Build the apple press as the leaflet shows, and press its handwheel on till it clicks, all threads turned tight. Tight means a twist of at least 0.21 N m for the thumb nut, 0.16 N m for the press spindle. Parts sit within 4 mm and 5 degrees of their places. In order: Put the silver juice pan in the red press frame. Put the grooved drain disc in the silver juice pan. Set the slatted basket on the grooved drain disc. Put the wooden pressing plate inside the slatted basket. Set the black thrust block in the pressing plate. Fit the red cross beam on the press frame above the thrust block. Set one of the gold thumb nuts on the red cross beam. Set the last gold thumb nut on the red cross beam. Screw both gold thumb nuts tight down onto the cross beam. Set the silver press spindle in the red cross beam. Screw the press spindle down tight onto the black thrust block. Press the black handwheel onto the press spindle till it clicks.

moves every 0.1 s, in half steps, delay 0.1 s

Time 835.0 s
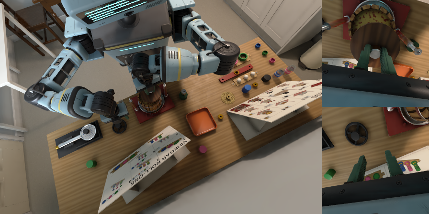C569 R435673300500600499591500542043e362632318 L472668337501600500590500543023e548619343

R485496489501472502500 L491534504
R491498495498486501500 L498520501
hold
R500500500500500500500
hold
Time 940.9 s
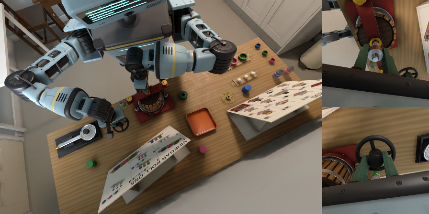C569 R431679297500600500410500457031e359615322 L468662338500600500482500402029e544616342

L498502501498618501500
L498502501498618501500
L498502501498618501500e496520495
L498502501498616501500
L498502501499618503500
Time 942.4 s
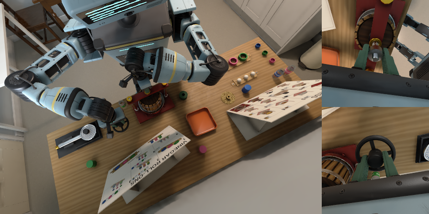C569 R431679297500600500410500457031e359616322 L468663338500600500459500591032e542629339

L500500500500432500500
L500500500500400500500e506480504
L502500499500386500500
L500500500500384500500e507474506
L500500500501384502500
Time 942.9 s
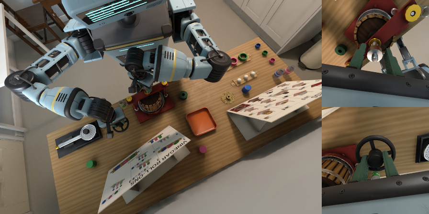C569 R431679297500600500410500457031e359615322 L468663338500600500410500543041e543625340

L500500500501382502500
L502500499500382500500e504474505
L502498499500382500500
L500500500500382500500e503472507
L500500500502384499500
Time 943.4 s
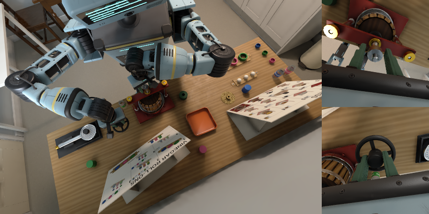C569 R431679297500600500410500457031e359616322 L468663338500600499422500437041e544618341

L500500500501384502500e501474508
L500500500501382502500
L500498500500382500500e502470510
L500500500500382500500
L500500500501384502500e499466513
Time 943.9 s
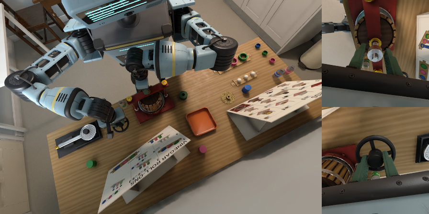C569 R431679297500600500410500457031e359616322 L468663338500600499534499406041e545609344

L500500500501384502500
L500500500500384500500
L500500500502384499500e497464514
L500498500501384502500
L500498500501384502500
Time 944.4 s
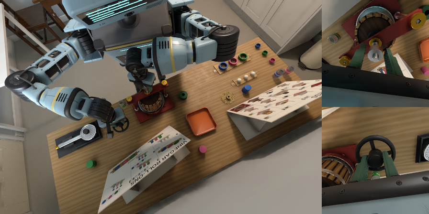C569 R431679297500600500410500457031e359616322 L468663338500600500598500478041e544601347

L500500500501382502500e494464517
L502500499500382500500
L500500500500382500500
L500500500500392500500e487464520
L500500500500432500500
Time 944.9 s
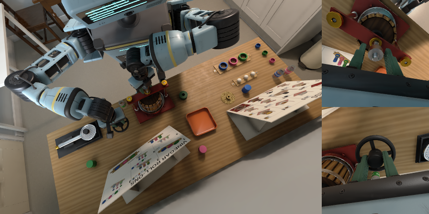C569 R431679297500600500410500457031e359615322 L468663338500600500562500578041e542592352

hold
hold
hold
L500500500500514500460
L500500500500532500500
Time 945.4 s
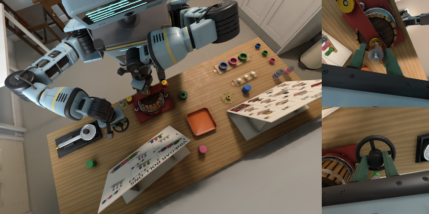C569 R431679297500600500410500457031e359616322 L468663338500600500538500593040e541589354

L500500500500568500500
L499500498500602500500e510532483
L500500500500614500500
L500500500500616500500
L500500500500616500500e507532484
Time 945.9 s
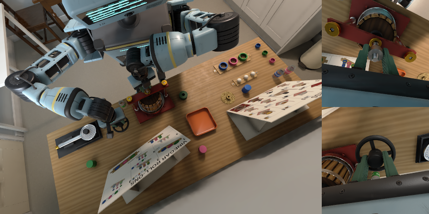C569 R431679297500600500410500457031e359616322 L468663339500600500589500546029e543596350

L500500500500618500500
L500500500500618500500
L500500500500618500500e503534486
L500502500499616498500
L500502500497616499500
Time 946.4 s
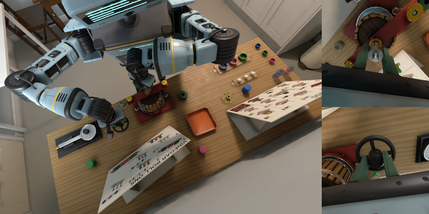C569 R431679297500600500410500457031e359615322 L468663338500600500573500432029e545607345

L500502500498616501500e503530490
L500502500498618501500
L500502500498618501500e501524493
L500502500498616501500
L500502500498616501500
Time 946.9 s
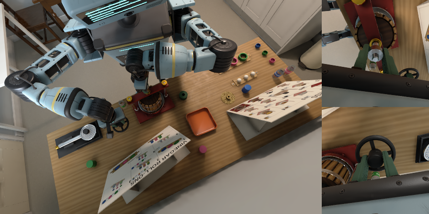C569 R431679297500600500410500457031e359615322 L468663338500600500470500405029e545615342

L500502500498618501500
L500502500498618501500e498522494
L500502500498616501500
L500502500498616501500
L500502500498616501500e498520496
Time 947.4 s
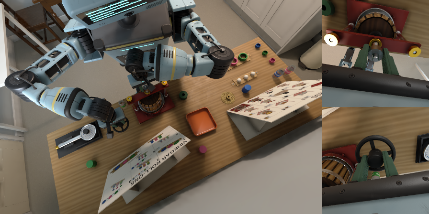C569 R431679297500600500410500457031e359616322 L468664338501600500401501484029e543623340

L498502501498618501500
L498502501499618503500
L498500501501618502500
L498500501500610500500e497514497
L498500501500570500500
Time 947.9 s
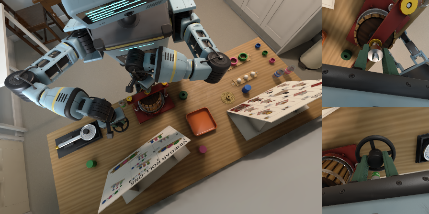C569 R431679297500600500410500457031e359615322 L468664338501600500434501575029e542628339

hold
hold
L498500501501500502500
hold
hold
L498500501500486500512e503482503
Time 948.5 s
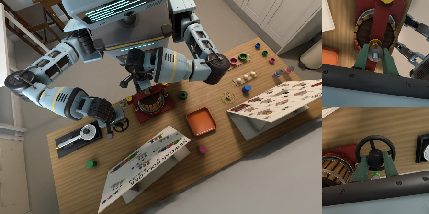C569 R431679297500600500410500457031e359615322 L468664338500600500460500592029e542629339

L498500501500466500500e509464507
L500500500501434502500
L502500499501406502500e507480506
L502500499500392500500
L500498500500388500500e502474506
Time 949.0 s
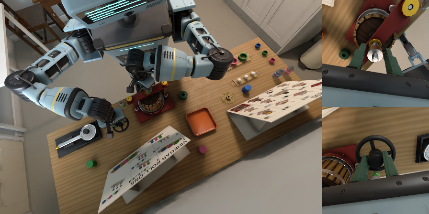C569 R431679297500600500410500457031e359615322 L468664338500600500417500555041e544623340

L500500500500388500500
L500500500500390500500e505476507
L500500500500392500500
L500500500500390500500e501472508
L500500500501388502500
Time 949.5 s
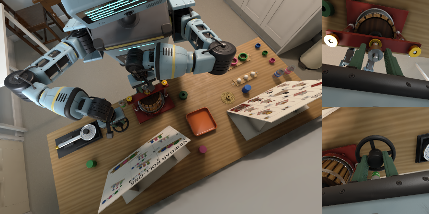C569 R431679297500600500410500457031e359615322 L468664338500600500411500454041e544616342

L500498500501390502500
L500500500500394500500
L500500500500398500500
L500500500500396500500
L500500500500394500500
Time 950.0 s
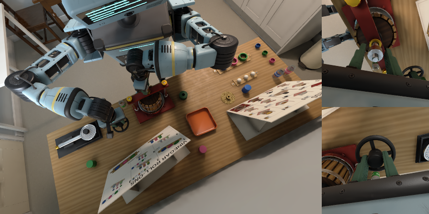C569 R431679297500600500410500457031e359615322 L468664338500600499493499400041e545610344

L500500500501390502500e498470512
L500500500501388502500
L502498499502390499500
L502500499502392499500e494468513
L500500500501428502500
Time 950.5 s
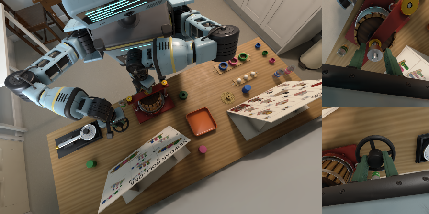C569 R431679297500600500410500457031e359615322 L468664338500600500583500444041e544603347

L500500500498472501500
L500500500
hold
L500500500502502499460
L500500500502512499500
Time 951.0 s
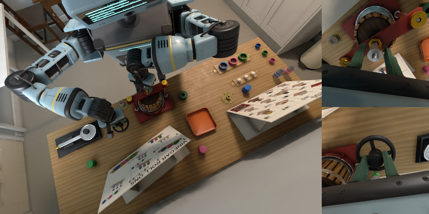C569 R431679297500600500410500457031e359615322 L468664338500600500593500464035e544600348

L500500500500526500500
L502500499500556500500
L500500500500588500500e504524490
L500500500498604501500
L502500499500606500500
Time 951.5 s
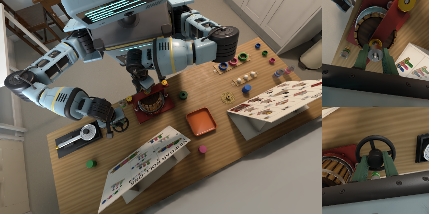C569 R431679297500600500410500457031e359615322 L468664338500600500563500422029e544604346

L502500499500604500500e503528490
L502500499498606501500
L502500499498606501500e501524493
L502500499498606501500
L502500499498606501500
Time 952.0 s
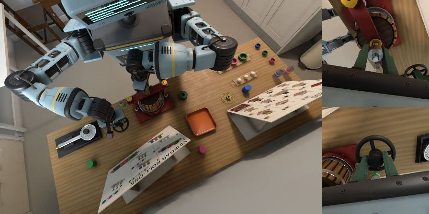C569 R431679297500600500410500457031e359616322 L468664338500600500458500409029e545613343

L502500499498606501500e498520494
L502500499498608501500
L500500500498608501500
L499500498498606501500e498518494
L499500498498606501500
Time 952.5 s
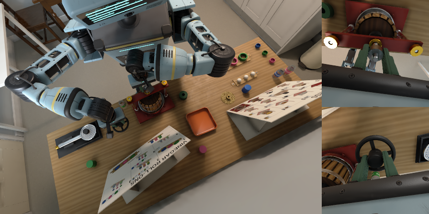C569 R431679297500600500410500457031e359616322 L468665339500600500402500478029e544619341

L499500498498606501500
L499500498498604501500
L499500498498570501500
L499500498498528501500
L500500500500508500500e501492502
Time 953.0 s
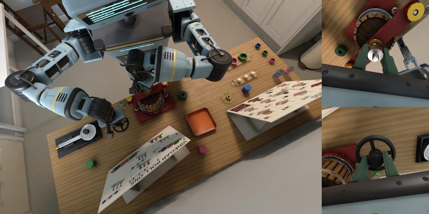C569 R431679297500600500410500457031e359616322 L468665338500600499417501555029e544624340

hold
hold
L500500500500502500516
hold
hold
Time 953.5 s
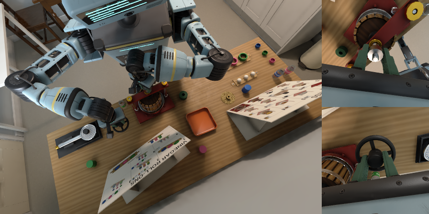C569 R431679297500600500410500457031e359616322 L468665338500600500417501556037e544623340

hold
L500498500
L498478501
R500498500 L500450500e500462506
R502478504e501496502 L509430501e509434518
R503454507e500480506 L523420504e521436524
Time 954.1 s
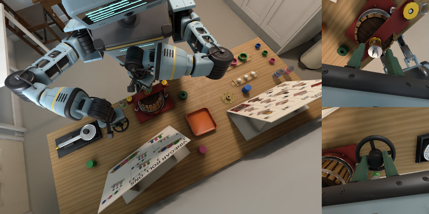C569 R431679297500600500410500457031e359615322 L468659338500600500417500556045e543620341

R516434528e507464508 L552440507500496500500e548458532
R534424553e518454508 L582472510500492500500e580470548
R548430576e528454506 L605506514500488500500e598498555
R552434587e536452505 L618522515500486500500e608524564
R552440587e542452507 L623530515500484500500e608538570
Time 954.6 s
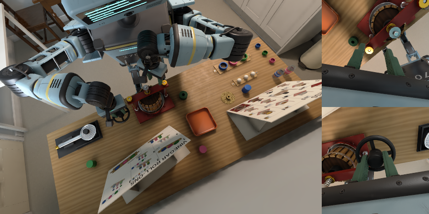C569 R438662308500600499410500457031e363606323 L485648340500600499414500552045e560609352

R548446582 L621532516502484499500e600542581
R540458568 L621530516502484499500e591542591
R531470554 L621530516500484500500e583540603
R520492533 L609528514500486500500e566536598
R509512516 L593524512501488497500e550530586
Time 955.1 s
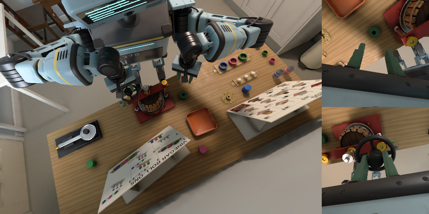C569 R451649329500600499410500457031e374594325 L522657345499600500407499536045e590623381

R502512506 L569516506499490498500
R501506502 L545512504499494498500
L523506504
L509500501500498500500
hold
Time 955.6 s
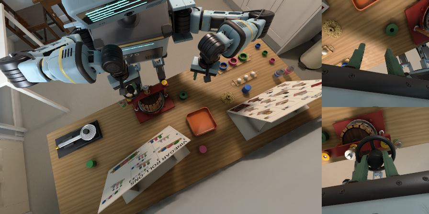C569 R451651331500600500410500457031e375595325 L536661347500600500405500531045e595626392

hold
R521502509
R542502519
R558504526
R563504526
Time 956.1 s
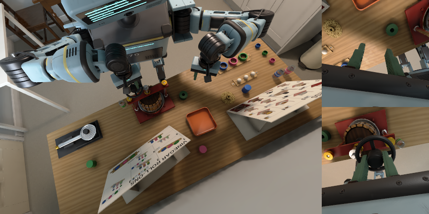C569 R456651333500600500410500457031e380594324 L536661347500600500405500530045e595626392

R548504522
R532502515
R516500508 L498500501
hold
hold
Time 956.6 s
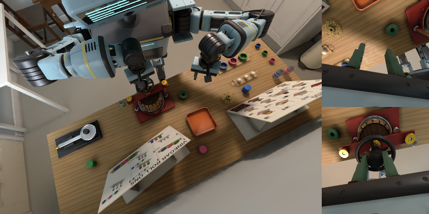C569 R467652337500600499410500457031e392592324 L536661347500600500405500530045e595626392

hold
hold
R499502498
R499504498
R500508500
R500510500
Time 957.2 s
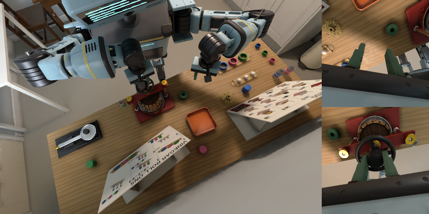C569 R467653337500600499410500457031e392593324 L536661347500600500405500530045e595626392

R500510500
R500510500
R500510500
R500510500
R500510500
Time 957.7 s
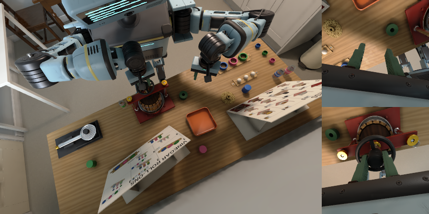C569 R467656337500600499410500457031e392594323 L536661347500600500405500530045e595626392

R498508501
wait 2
R500512500
R500518500
R500522500
R498526501
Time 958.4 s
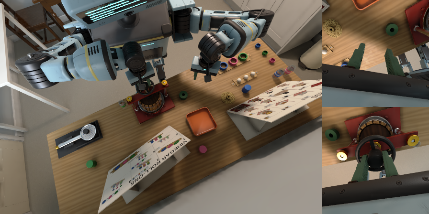C569 R467656337500600499409500458031e392594323 L536661347500600500405500530045e595626392

hold
R498526501
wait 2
R499520503
R499514503
R499508503
R499504503
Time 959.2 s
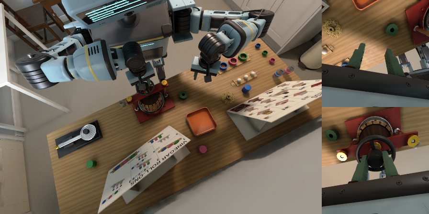C569 R467656337500600499409500458031e392594323 L536661347500600500405500530045e595626392

R499498503
R499494503
R499492503
hold
hold
R499498503500500500500
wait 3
R500500500
hold
hold
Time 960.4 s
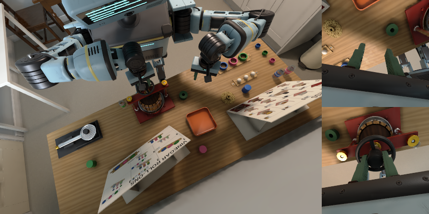C569 R467656337500600499409500458031e392595323 L536661347500600500405500530045e595626392

hold
R500500500500500500520
hold
hold
hold
R500494500
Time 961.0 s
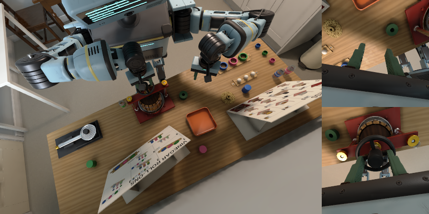C569 R467656337500600499409500458051e392594323 L536661347500600500405500530045e595626392

R499470503
R496450500503500501500
R489452489
R476468477
R453486459
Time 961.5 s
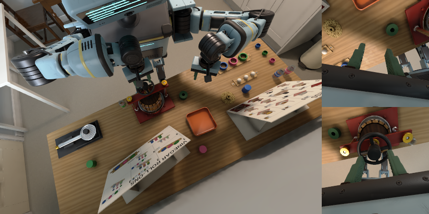C569 R466648337500600500409500458051e390592324 L536661347500600500405500530045e595626392

R433498441
R419504429
R413506423e414524507
R413506423
R413504423
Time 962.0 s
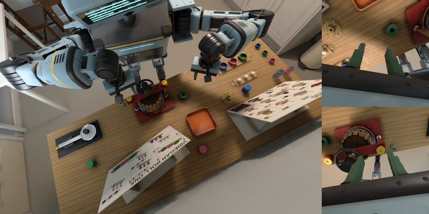C569 R447647320500600501409500458051e371597324 L536661347500600500405500530045e595626392

R415504424
R416504426498500501500
R426504435
R440504447
R459502463
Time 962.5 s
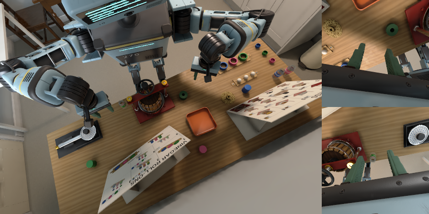C569 R424648300500600500409500458051e354606328 L536661347500600500405500530045e595626392

R475502476e488500507
R487500488
hold
hold
hold
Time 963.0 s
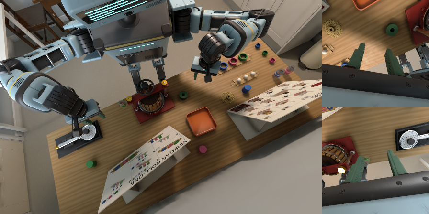C569 R417648295500600500409500457051e350607329 L536661347500600500405500530045e595626392

hold
hold
hold
hold
hold
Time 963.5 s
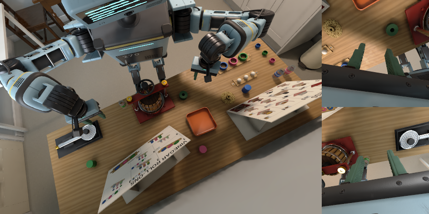C569 R417648295500600500409500458051e351607329 L536661347500600500405500530045e595626392

hold
hold
hold
hold
hold
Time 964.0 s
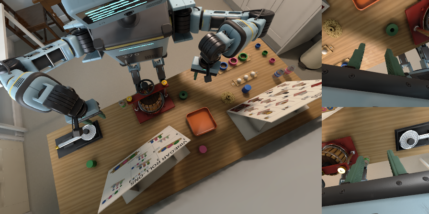C569 R417648295500600500409500458051e351607329 L536661347500600500405500530045e595626392

done
